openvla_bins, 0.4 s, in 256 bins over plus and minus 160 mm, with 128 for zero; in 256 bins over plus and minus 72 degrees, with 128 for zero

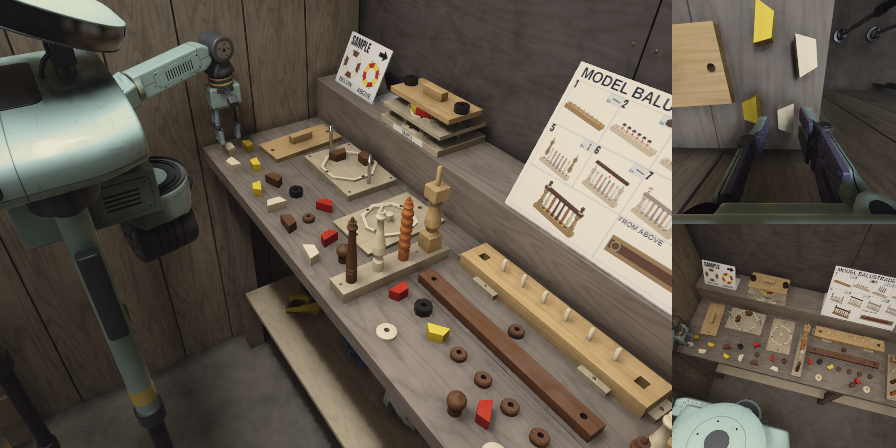R -302 -254 1479, 1 79 61, -85 33 -41, 38. Base. Camera 763, 0 -79 -61

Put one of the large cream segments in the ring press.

124 128 129 128 126 127 81 128 128 128
